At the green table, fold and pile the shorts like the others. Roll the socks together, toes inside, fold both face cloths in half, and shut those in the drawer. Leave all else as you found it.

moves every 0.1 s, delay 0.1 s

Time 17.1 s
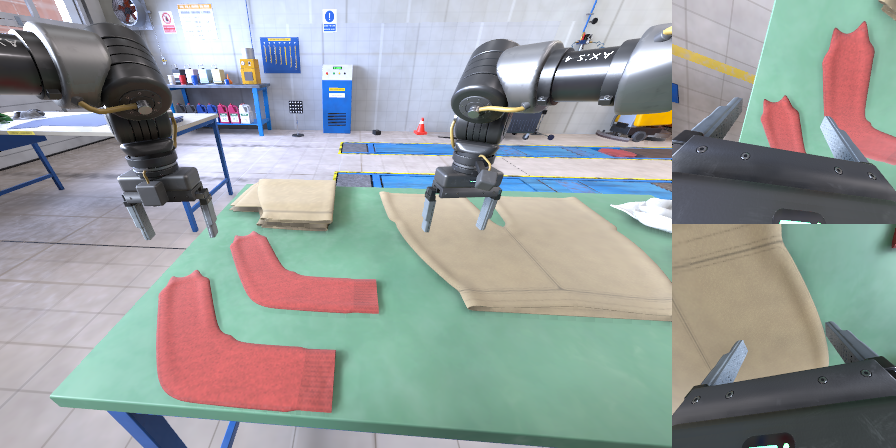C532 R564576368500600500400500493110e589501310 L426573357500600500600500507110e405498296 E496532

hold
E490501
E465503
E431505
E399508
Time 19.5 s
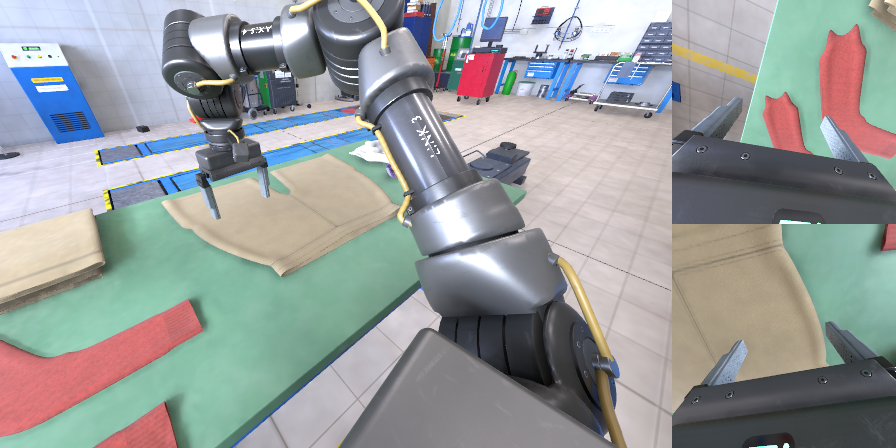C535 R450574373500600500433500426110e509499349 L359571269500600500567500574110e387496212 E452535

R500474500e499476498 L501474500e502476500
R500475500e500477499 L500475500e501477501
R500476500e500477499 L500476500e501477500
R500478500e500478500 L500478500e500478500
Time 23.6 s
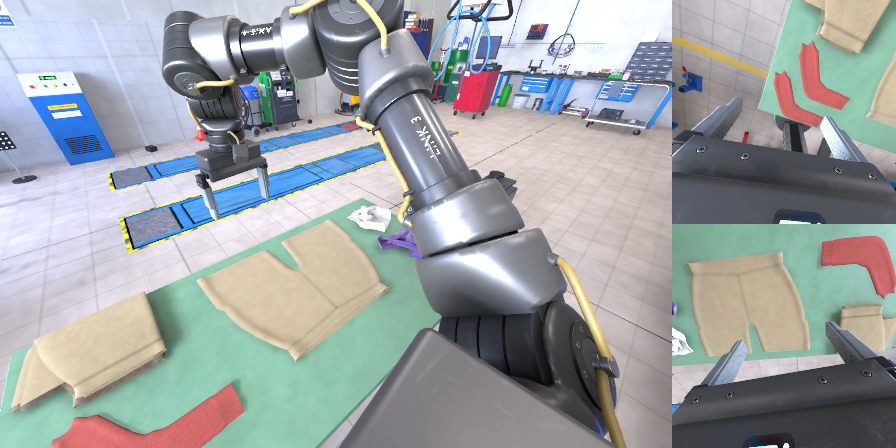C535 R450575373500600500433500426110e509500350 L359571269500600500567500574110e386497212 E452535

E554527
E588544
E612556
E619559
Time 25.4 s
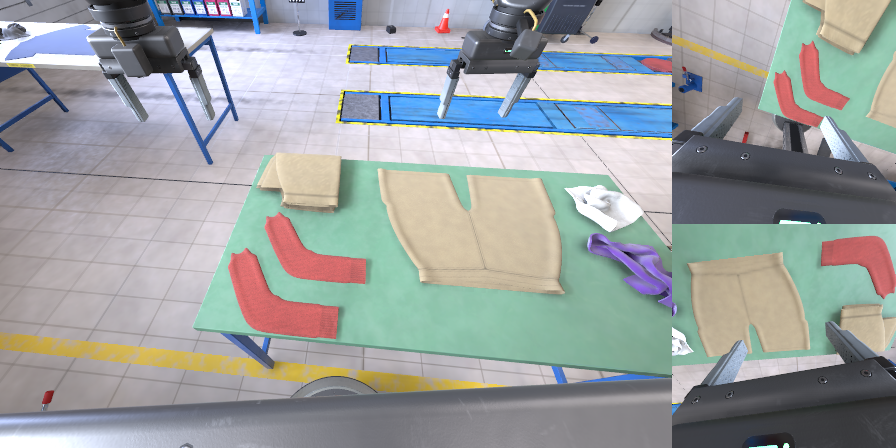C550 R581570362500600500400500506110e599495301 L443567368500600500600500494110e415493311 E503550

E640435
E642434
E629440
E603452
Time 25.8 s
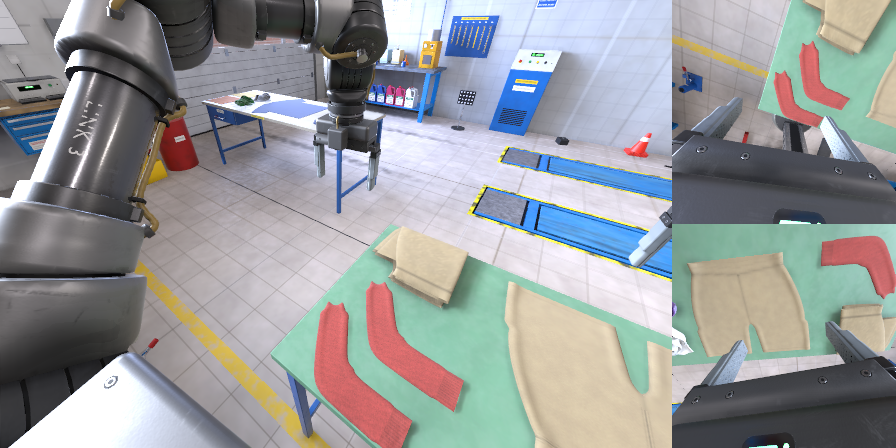C534 R638575295500600500420500560110e620500234 L526572375500600500580500440110e472498343 E537534

E566469
hold
hold
hold
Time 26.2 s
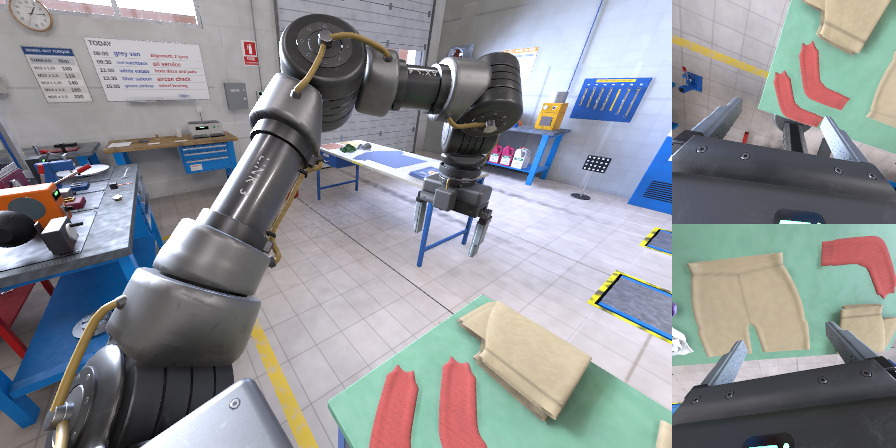C528 R649577262500600500435500576110e618502206 L558574366500600500565500424110e498500346 E550528

hold
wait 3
B500500503
B500500509
B500500517
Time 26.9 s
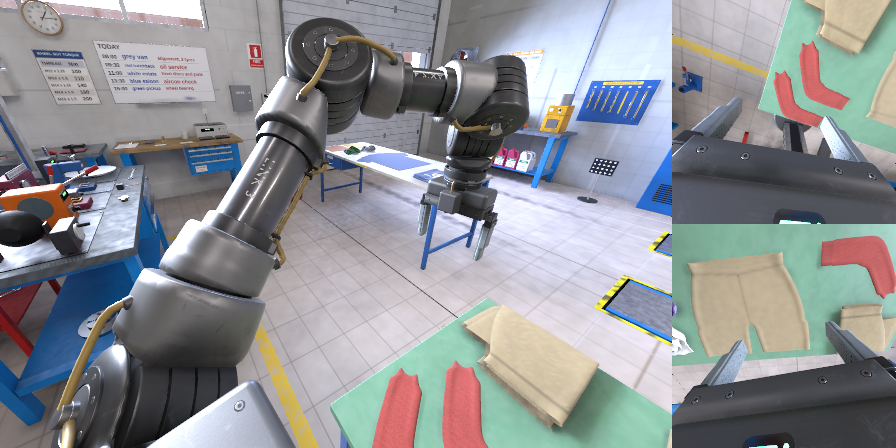C528 R649577261500600500436500577110e617502207 L559574365500600500564500423110e497500346 E550528

B500500525
L498500501 B500500533
R499499502 B500500540
L498500501 B500500546
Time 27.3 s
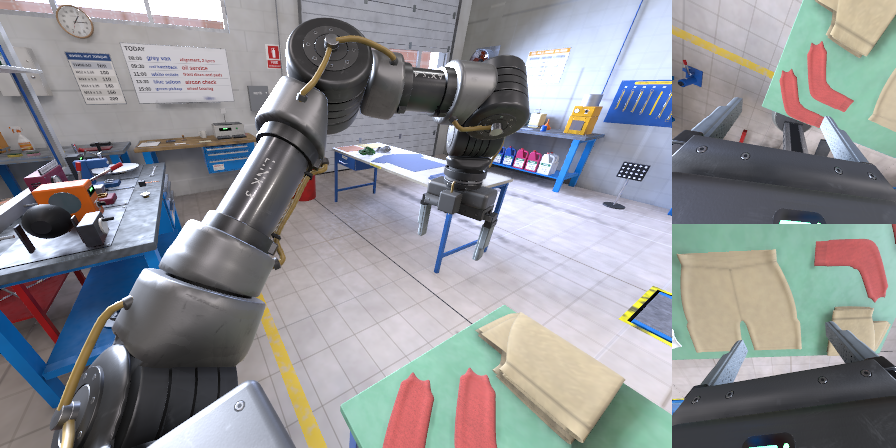C528 R649577261500600500436500577110e618502208 L559574365500600500564500423110e496500347 E550528

B500500552
R499500500 B500500558
L499500500 B500500565
R499499501 B500500570
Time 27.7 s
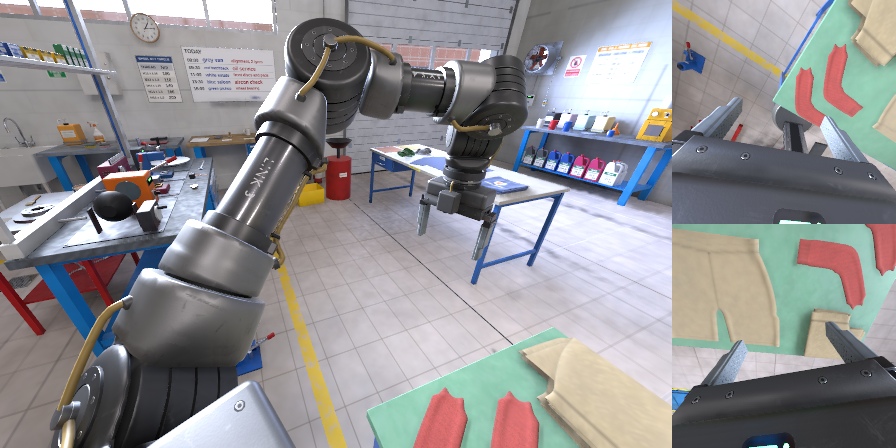C528 R649577261500600500436500577110e618502210 L558574365500600500564500423110e494500347 E550528

B500500574
B500500578
R499500500 L498499500 B500500580
R499500500 B500500584
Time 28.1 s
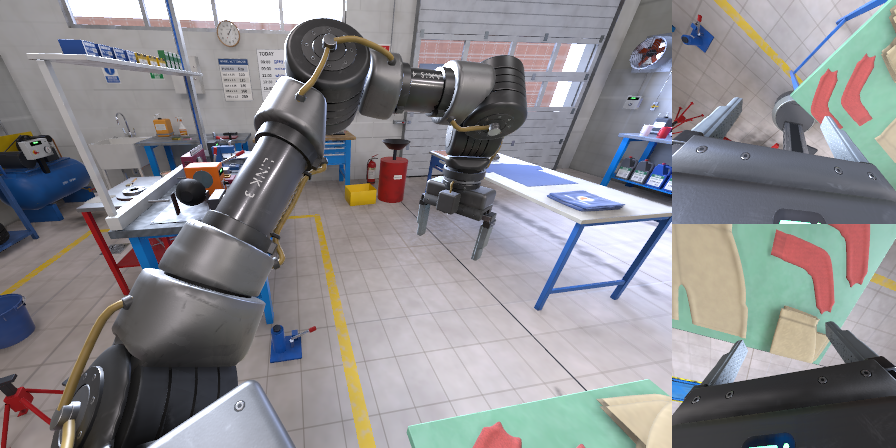C528 R649577261500600500436500577110e618502210 L558574365500600500564500423110e493500347 E550528

B500500585
B500500587
B500500586
B500500586
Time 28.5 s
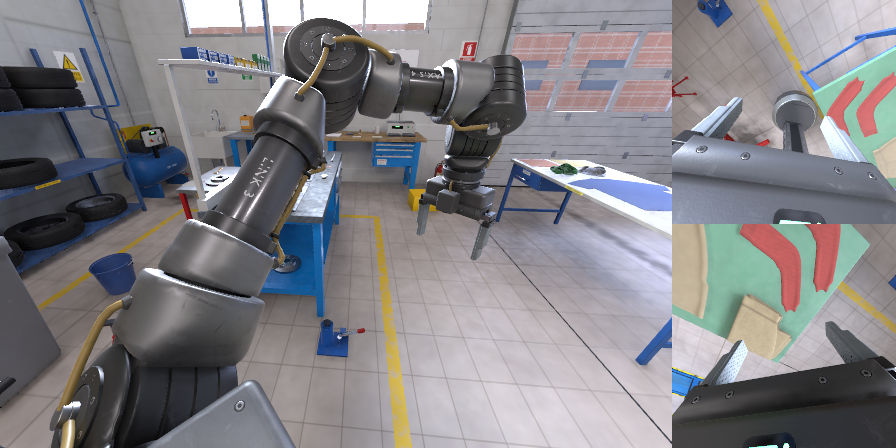C528 R649577262500600500436500577110e618502211 L558574365500600500564500423110e493500347 E550528

B500500586
B500500584
B500500583
B500500579
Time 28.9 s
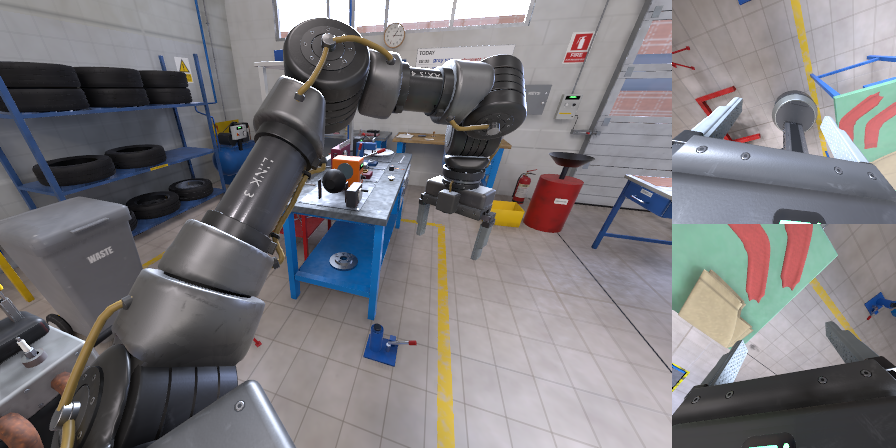C528 R649577262500600500436500577110e618502210 L558574365500600500564500423110e493500347 E550528

L500500500 B500500576
B500500571
B500500566
R500500498 B500500560
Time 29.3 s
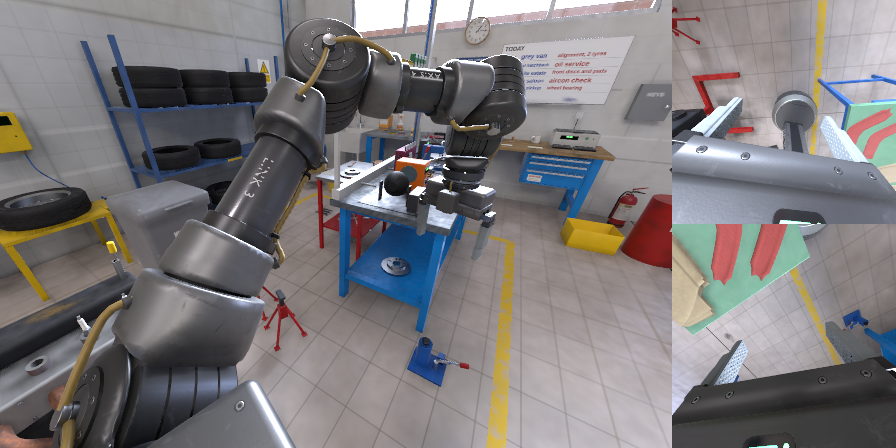C528 R649577261500600500436500577110e618502209 L558574366500600500564500423110e495500347 E550528

B500500554
L501499498 B500500549
B500500542
L501500499 B500500535
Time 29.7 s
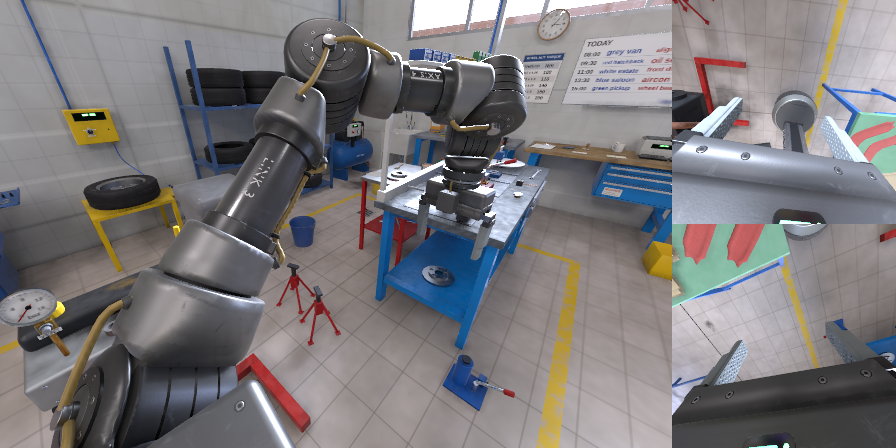C528 R649577261500600500436500577110e618502208 L558574365500600500564500423110e496500346 E550528

R501500498 B500500528
B500500520
B500500512
R501500498 L502499498 B501500505
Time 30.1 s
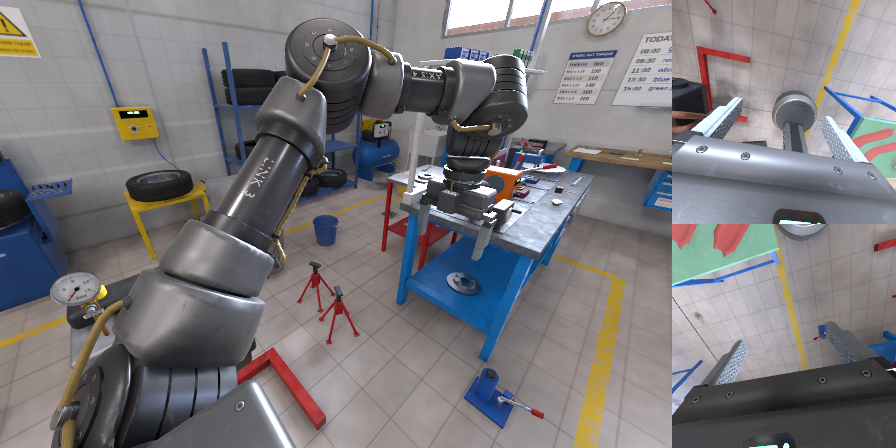C528 R649577261500600500436500577110e618502206 L559574365500600500564500423110e497500346 E550528

B509500501
L501500499 B522500500
R502501502 B536500500
B547500499
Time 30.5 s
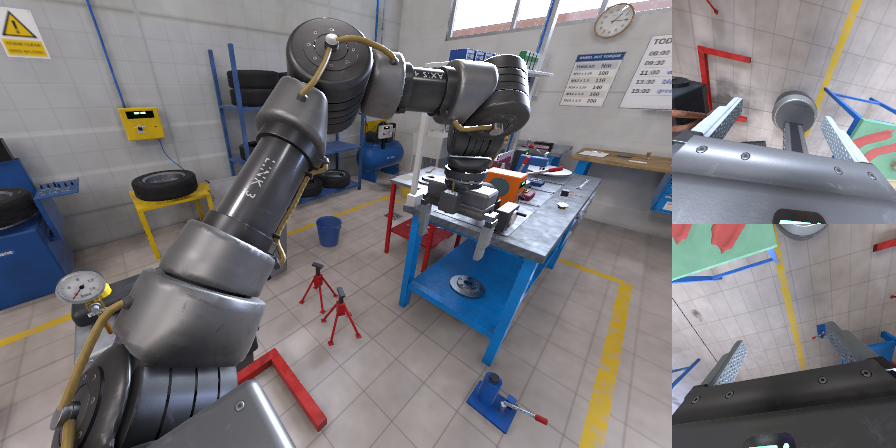C528 R650576261500600500436500577110e619503207 L559573365500600500564500423110e500500348 E550528

B556500499
B559500500
B558500500
B551500500
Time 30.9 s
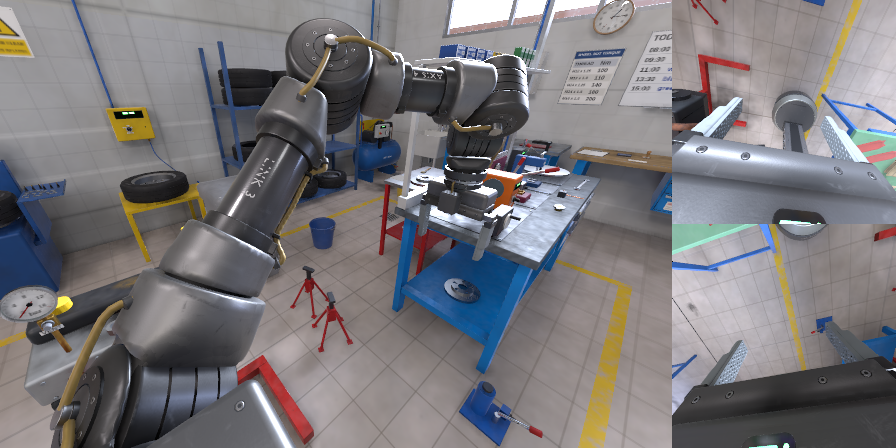C528 R649577261500600500436500577110e619502207 L559574365500600500564500423110e500500348 E550528

B542500500
B530500500
B515500500
B504500500
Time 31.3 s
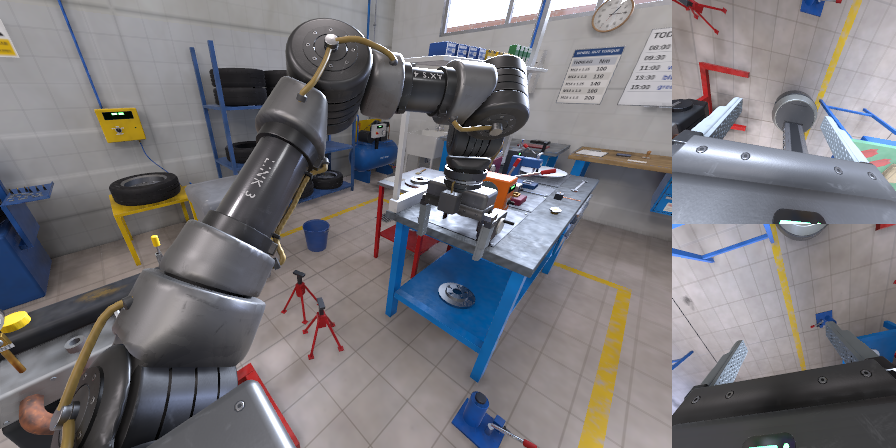C528 R649577261500600500436500577110e617502205 L558574365500600500564500423110e497500346 E550528

B500500500
B501500500
B503500500
B504500500
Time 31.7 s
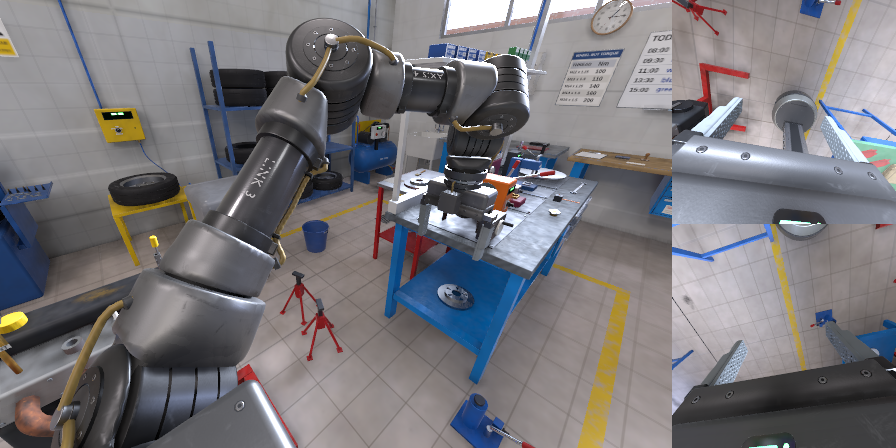C528 R649577261500600500436500577110e618502207 L559573365500600500564500423110e499500347 E550528

B505500500
B506500500
B507500500
B507500500
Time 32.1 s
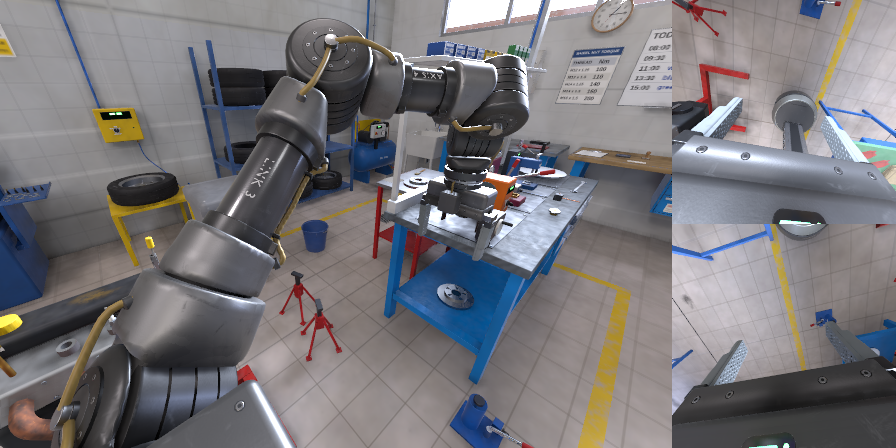C528 R649577261500600500436500577110e618502206 L559574365500600500564500423110e498500346 E550528

B508500500
B509500500
B510500500
B510500500
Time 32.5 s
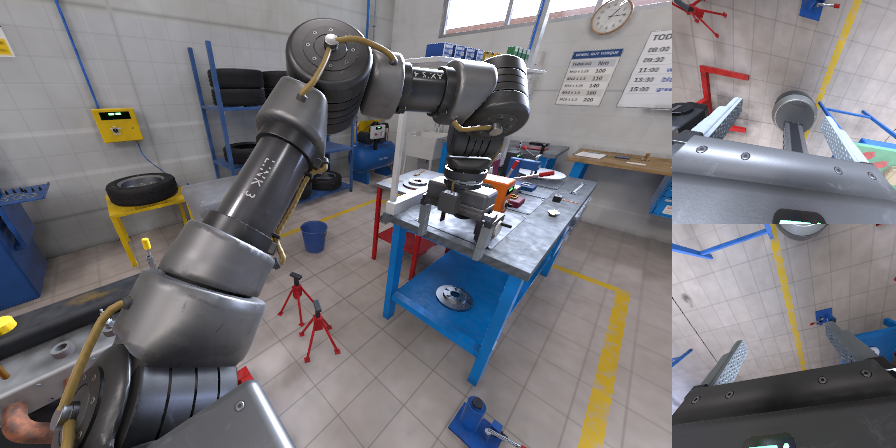C528 R649577261500600500436500577110e618502206 L559574365500600500564500423110e498500347 E550528

B510500500
B510500500
B511500500
B511500500
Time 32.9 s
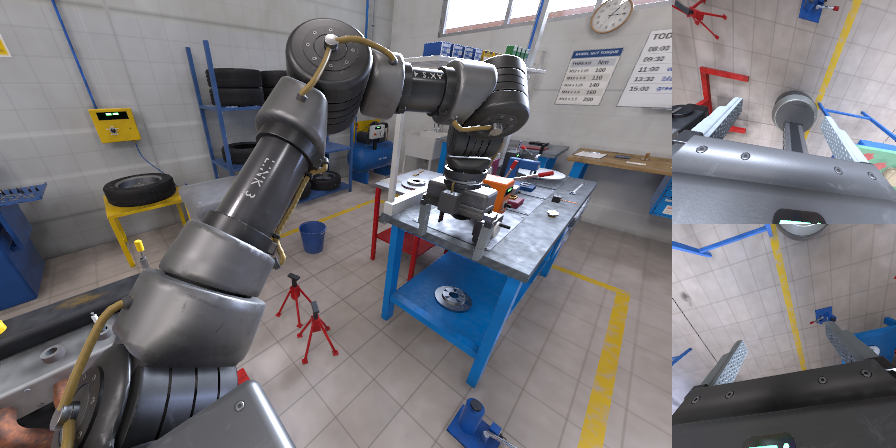C528 R649577261500600500436500577110e618502206 L559574365500600500564500423110e499500347 E550528

B511500500
B511500500
B512500500
B511500500
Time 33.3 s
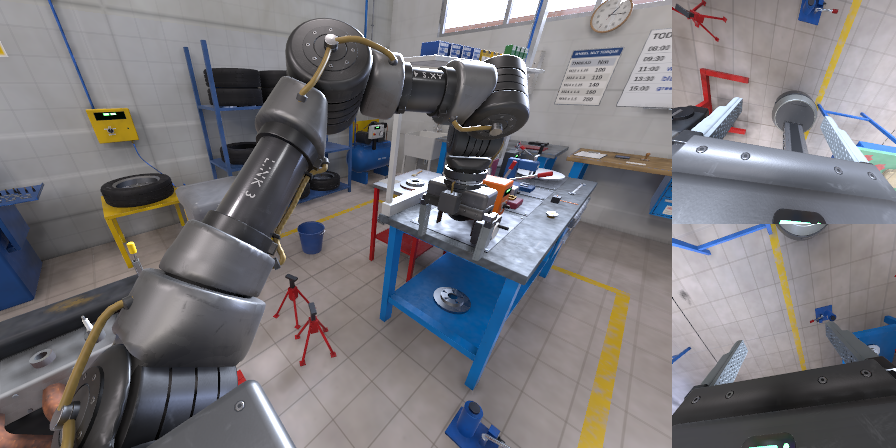C528 R649577261500600500436500577110e617502206 L559574365500600500564500423110e498500346 E550528

B511500500
B510500500
B510500500
B509500500
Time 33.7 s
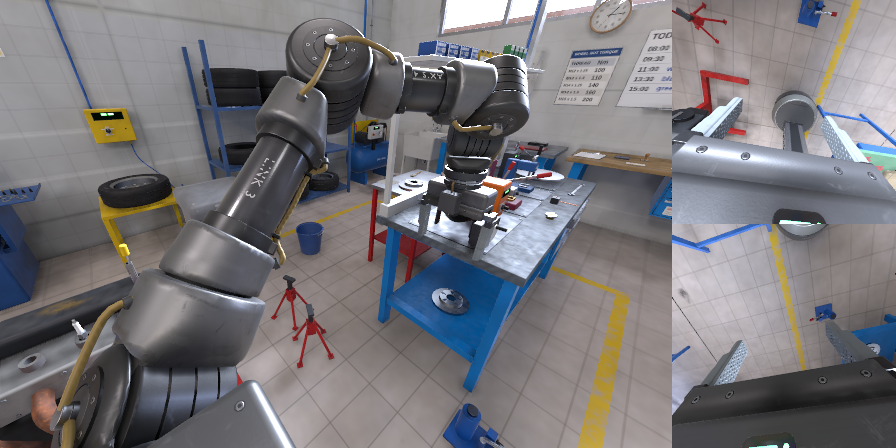C528 R649577261500600500436500577110e617502206 L559574365500600500564500423110e498500346 E550528

B509500500
B509500500
B508500500
B507500500
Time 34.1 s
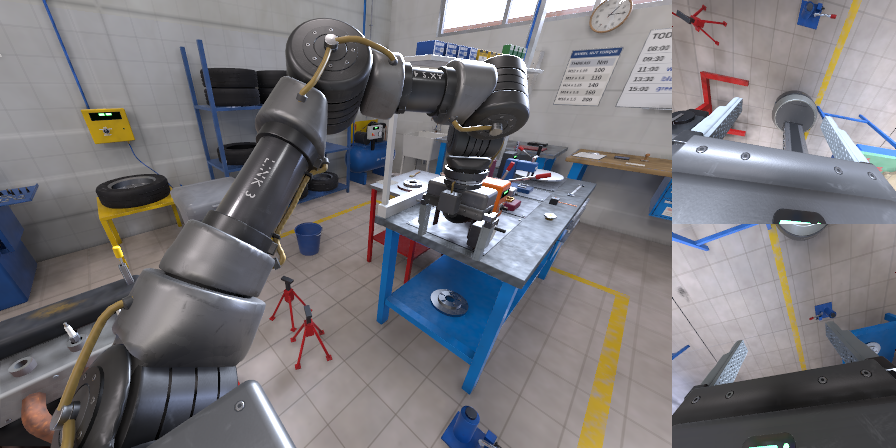C528 R649577261500600500436500577110e618502206 L559574365500600500564500423110e498500347 E550528

B506500501
B505500501
B504500500
B503500500
